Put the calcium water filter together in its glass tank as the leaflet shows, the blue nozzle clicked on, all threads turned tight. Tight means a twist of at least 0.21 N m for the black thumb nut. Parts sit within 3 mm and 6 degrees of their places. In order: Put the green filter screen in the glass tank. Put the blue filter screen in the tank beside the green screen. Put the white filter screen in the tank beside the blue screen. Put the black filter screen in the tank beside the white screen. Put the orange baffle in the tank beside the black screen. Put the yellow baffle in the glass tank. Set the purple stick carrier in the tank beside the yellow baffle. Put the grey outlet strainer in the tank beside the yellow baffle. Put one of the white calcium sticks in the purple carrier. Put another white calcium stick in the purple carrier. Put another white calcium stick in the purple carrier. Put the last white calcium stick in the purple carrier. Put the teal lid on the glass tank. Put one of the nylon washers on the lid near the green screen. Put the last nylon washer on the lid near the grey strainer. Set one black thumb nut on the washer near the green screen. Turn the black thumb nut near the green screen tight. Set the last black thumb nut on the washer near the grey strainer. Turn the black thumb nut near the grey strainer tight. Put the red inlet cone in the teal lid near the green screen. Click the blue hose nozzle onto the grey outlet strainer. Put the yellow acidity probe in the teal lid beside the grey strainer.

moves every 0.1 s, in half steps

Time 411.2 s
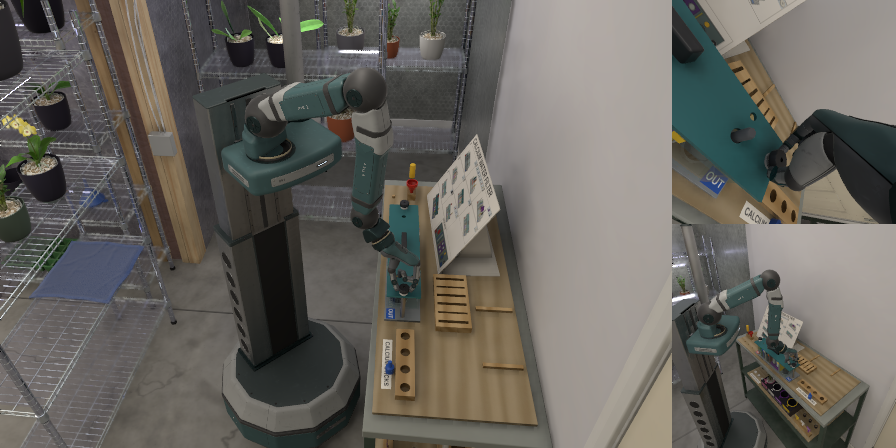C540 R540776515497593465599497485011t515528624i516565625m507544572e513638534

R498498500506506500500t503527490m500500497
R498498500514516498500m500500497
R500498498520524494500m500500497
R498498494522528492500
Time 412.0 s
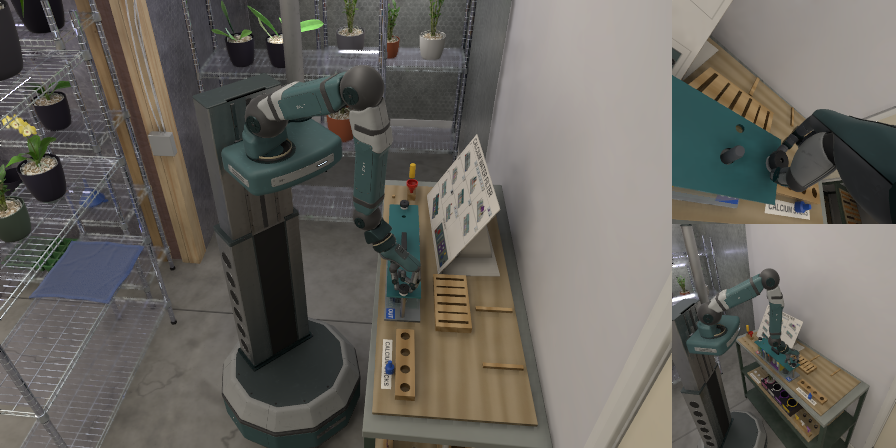C540 R540776515497599486591497458010t510529624i516564625m507544566e511636533

R494498494518530490500
R492498494516530488500
R492498494516530488500t514527490m500501499
R492500494516530486500
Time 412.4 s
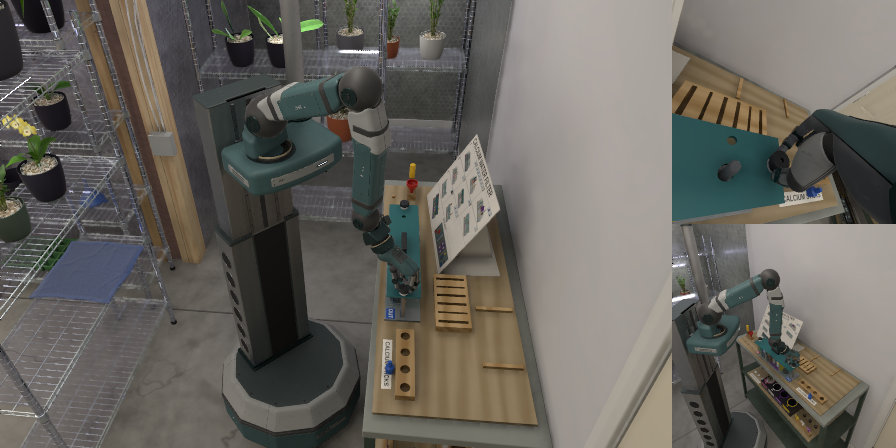C540 R541776515505600501578497438010t508529623i517564625m507544563e510636532

R492500494516530486500t516528490
R490500494516530486500
R490500496514530484500
R490500496514530482500t518528489
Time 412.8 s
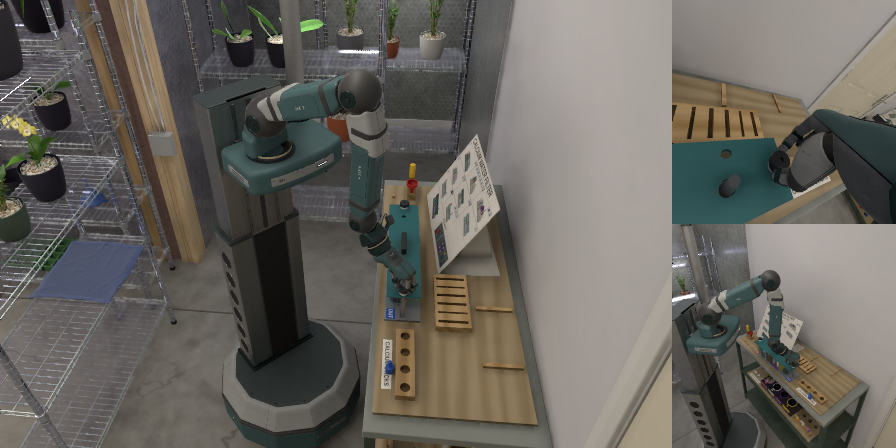C540 R540776515516598510564497423011t508529623i517565625m507545563e510637530

R490502496514530480500
R490502496512528480500
R490502496510524484500
R492502498506514490500t520527489i503473489
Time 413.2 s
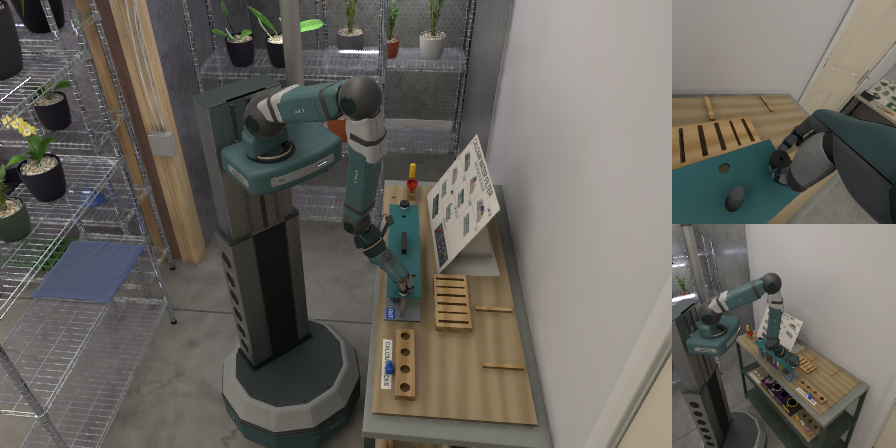C540 R540776515531594514548497412010t508530623i517565625m507545563e510640529

Rt512515496i501484495
Rt501501500i499498500
Rt499497500i498501500
Rt499495500i499503499
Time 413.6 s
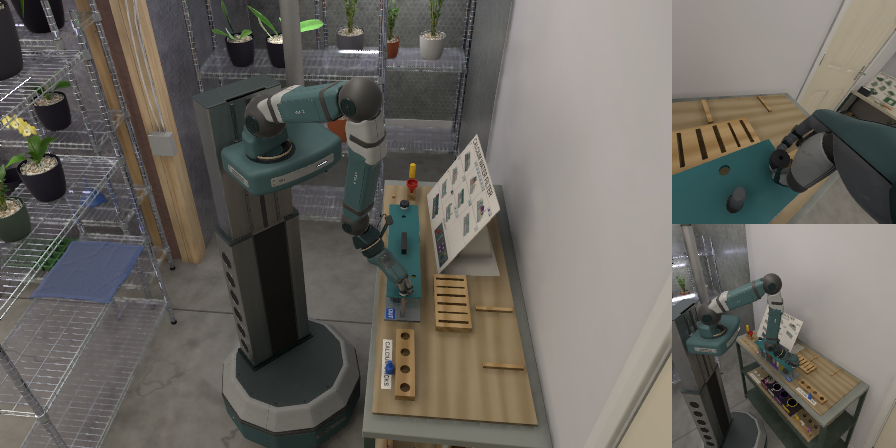C540 R540776515532594514546497412012t508529623i518568626m507545563e510641528

R496500496t502492500i499504499m500499502
Rt505493501i498505499m500499506
Rt506496501i498504500m500498507
Rt505499501i498500500m500499507
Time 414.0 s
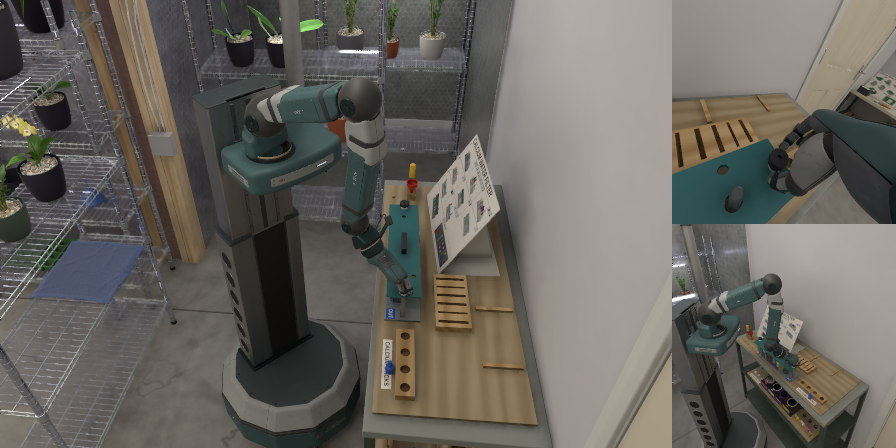C540 R539776515532594514546497411022t512521624i516573625m507543568e510641528

Rm500500506
hold
Rt501501500
hold
hold
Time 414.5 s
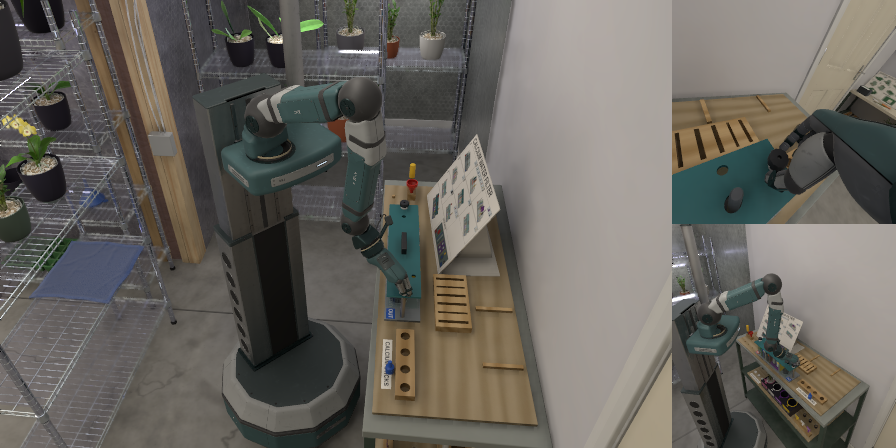C540 R539776515532594514546497411020t515522624i515572625m507543573e510641528

R500484500
R498470500
R498464500
R500468500
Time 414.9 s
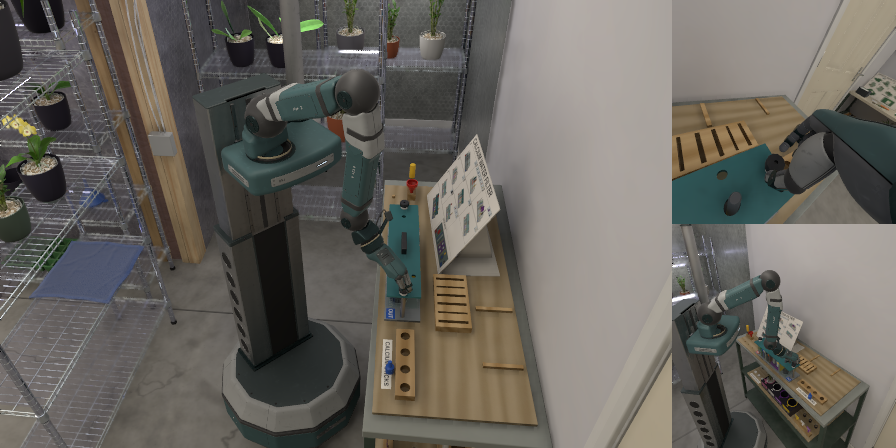C540 R539771515533594514546497411020t515522624i515572625m507543574e508636530

R502470506500498500500
R504472514500496502500t500493500i500506500
R505482534498488502500t500490500i500510500
R509494556496482504500t500490500
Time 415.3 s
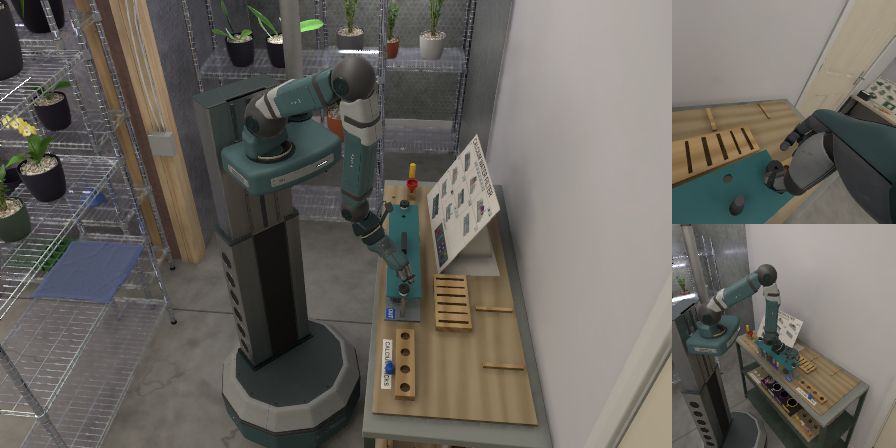C540 R540766517532594514548497412024t515520624i515574625m507543574e507630533

R514502582496472504500
R520504600496466506500
R520504608494462506500
R520504608494462504500
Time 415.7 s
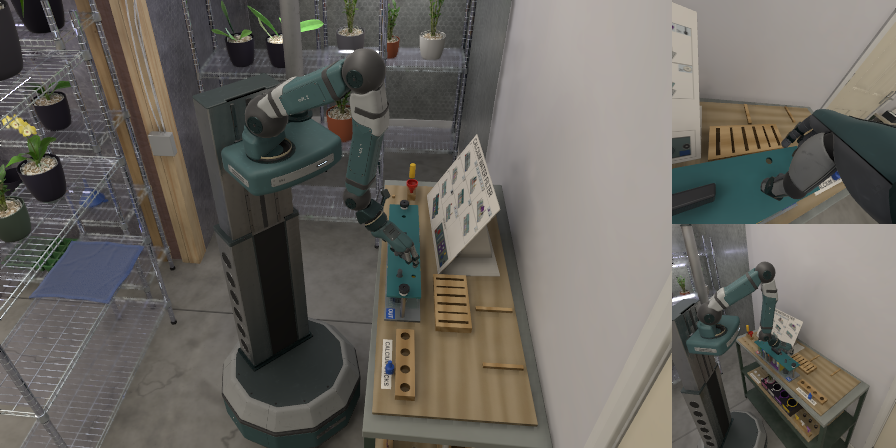C540 R543766537524596517568496427035t515512624i515581625m507543574e513630544

R520504608494462504500
R520504608496462504500
R520502606494462504500
R518502606494462504500
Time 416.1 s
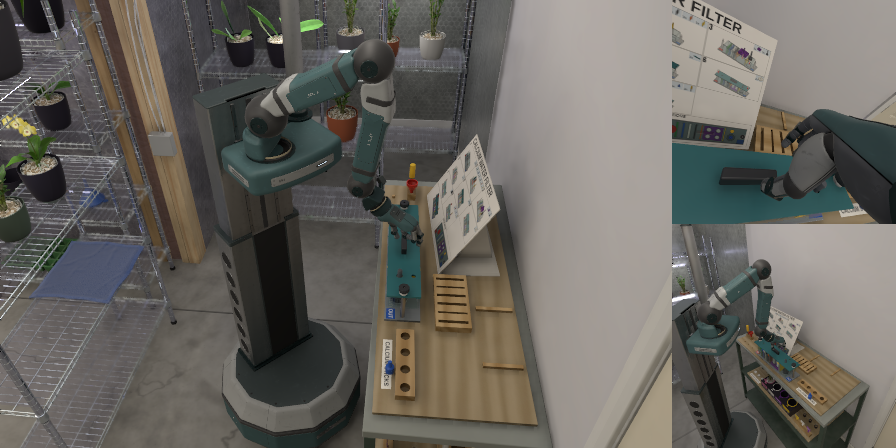C540 R546767556517597518584496445036t515512624i515581625m507543574e519631558

R518504606494460502500
R518504606494462502500
R518504606494462502500
R518502606494462502500
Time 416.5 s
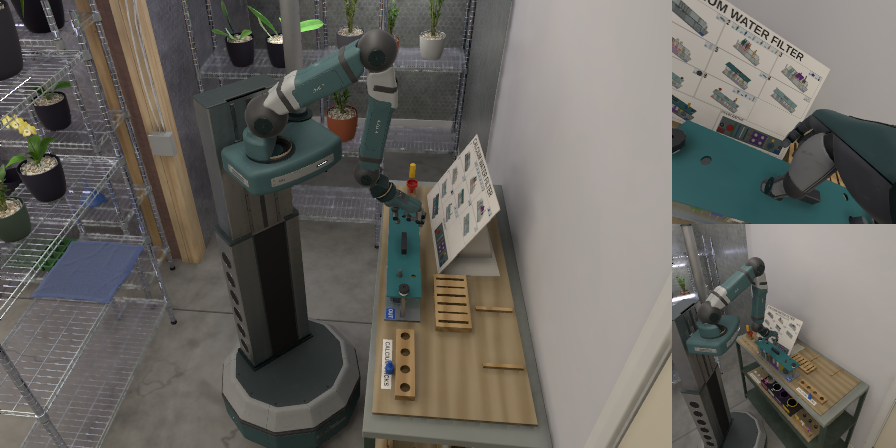C540 R549768579509598517597495474036t515512624i515581625m507543574e522631574

R516502608494462502500
R518502610494462502500
R518504612494462500500
R517504616494462500500
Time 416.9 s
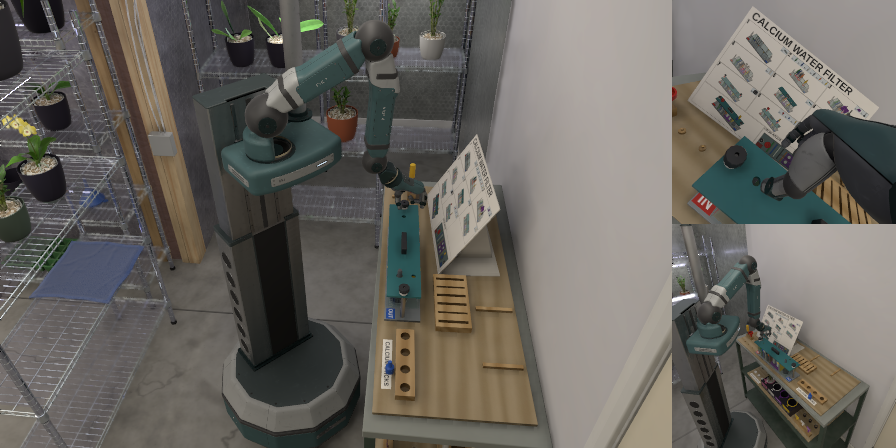C540 R553769601504599513600496502036t515512624i515581625m507543574e520630590

R515504616492462500500
R515504616492464500500
R515504618494464498500
R515504618494466498500
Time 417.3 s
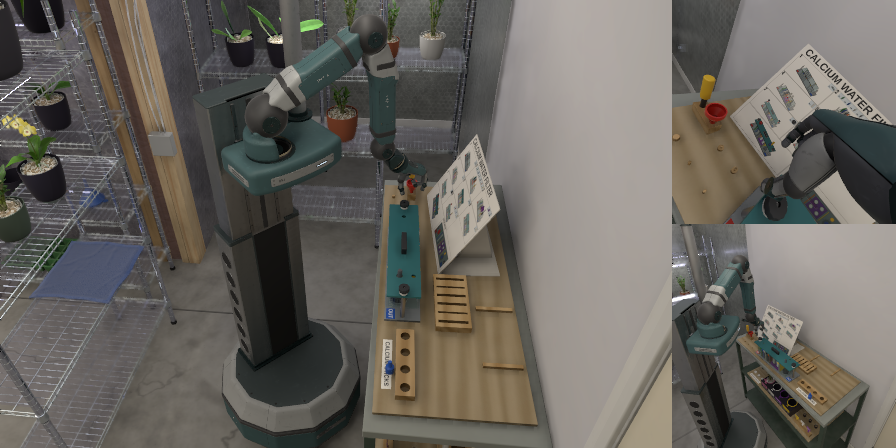C540 R557770625502600508596496529036t515512624i515581625m507543574e517632604

R515504616494468498500
R515506614494470498500
R514518610494472498500
R510534598494474498500
